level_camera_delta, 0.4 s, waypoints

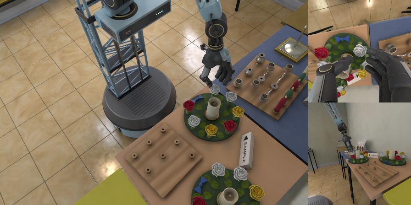R 208 886 664, 9 97 -21, 90 1 44, 37, tips 0 -32 176, 30 29 178, 0 29 179, -30 28 178. Camera 1825, -7 84 53, 100 9 0

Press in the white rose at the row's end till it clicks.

R509500503511496504475t500513498i500490499m500489499r500490499
